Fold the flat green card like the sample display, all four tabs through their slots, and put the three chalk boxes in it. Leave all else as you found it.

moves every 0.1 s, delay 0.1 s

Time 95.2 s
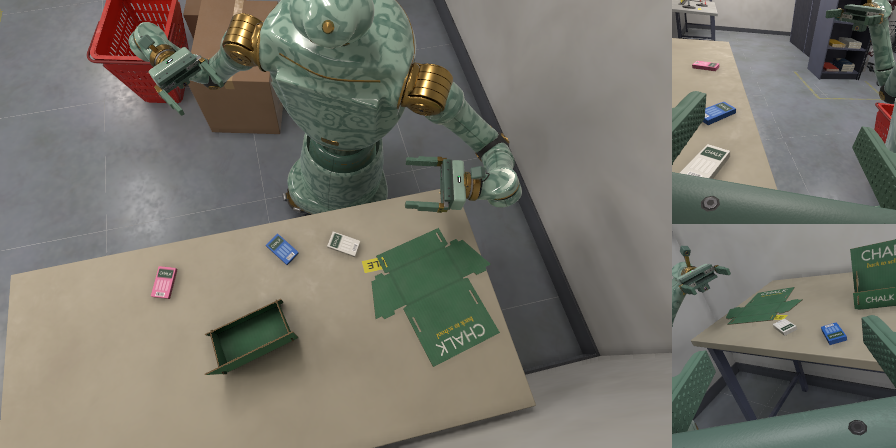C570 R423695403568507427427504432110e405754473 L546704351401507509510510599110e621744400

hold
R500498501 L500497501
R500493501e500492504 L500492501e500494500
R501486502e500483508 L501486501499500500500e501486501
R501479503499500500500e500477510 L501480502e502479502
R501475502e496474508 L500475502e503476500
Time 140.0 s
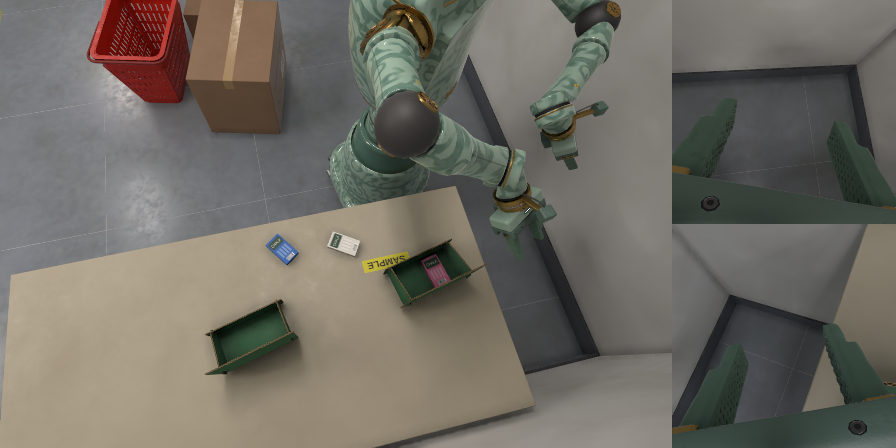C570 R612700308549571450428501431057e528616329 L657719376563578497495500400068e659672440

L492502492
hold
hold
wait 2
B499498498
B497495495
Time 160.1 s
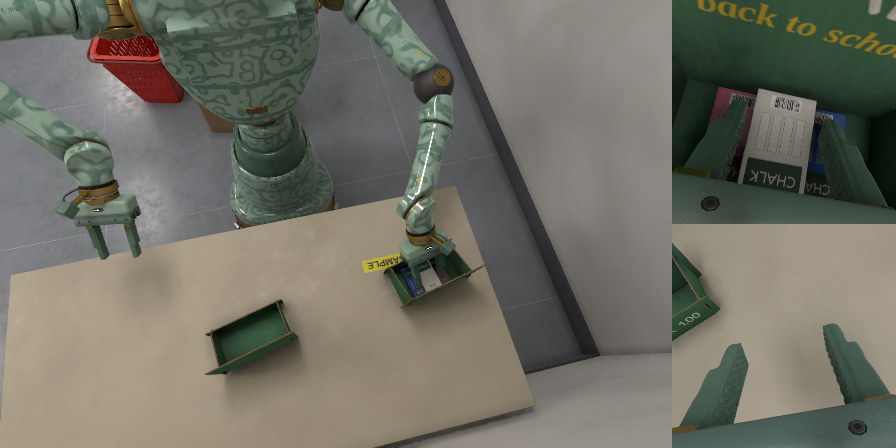C570 R390700303506571430400502494057e340616373 L566741301527575440409499458054e564678403

L490452527497500499500
L488457539497500499508
L488468551498500499500
L491475557
L492481559
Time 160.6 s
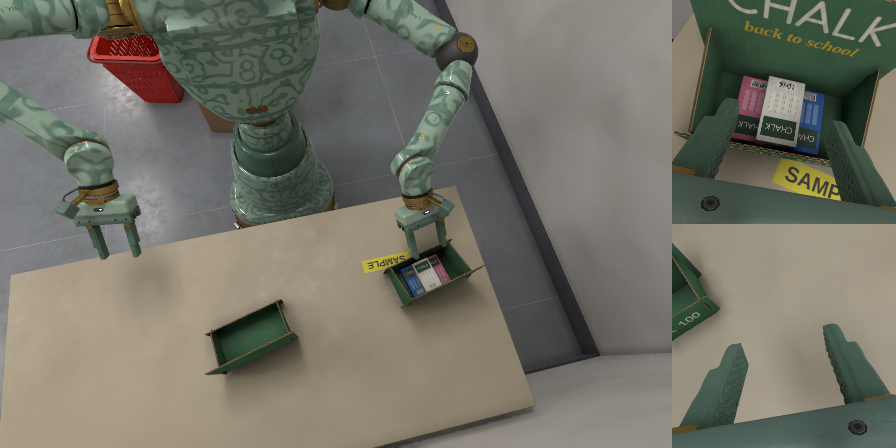C570 R390700303506571430400502494057e340616373 L561720320529572436409500458065e577668422

L493483555
L495488541
L497493526
L498497513
hold
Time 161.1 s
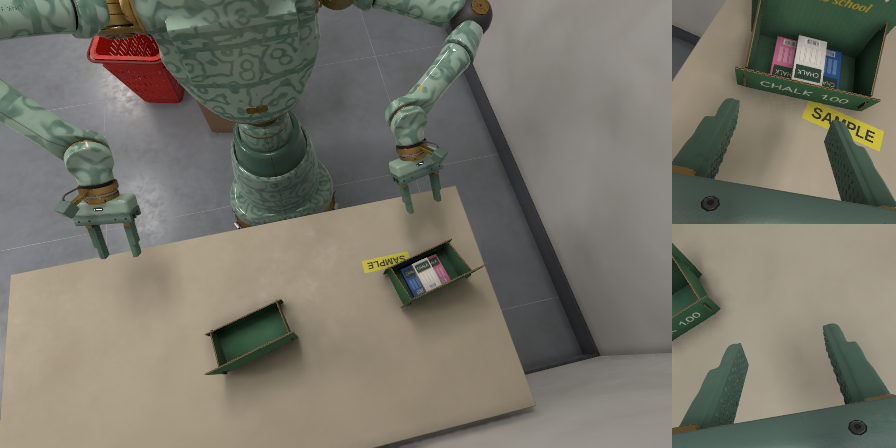C570 R390700303506571430400502494057e340616373 L558714341529572436409500458065e582663436

hold
hold
hold
hold
hold
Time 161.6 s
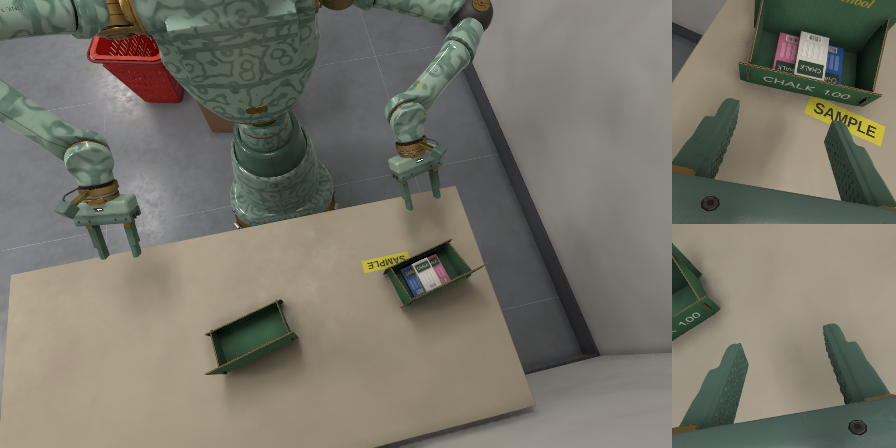C570 R390700303506571430400502494057e340616373 L558714342529572437409500458065e582663436

hold
hold
hold
hold
hold
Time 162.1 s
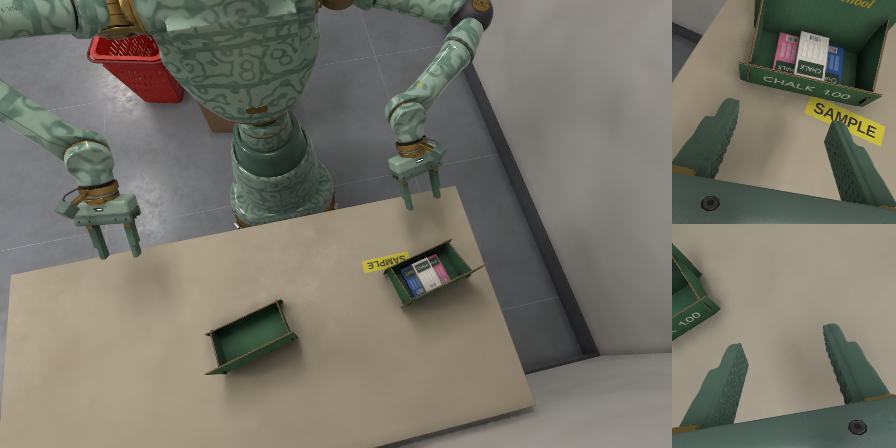C570 R390700303506571430400502494057e340616373 L558714342529572437409500458065e582663436

done
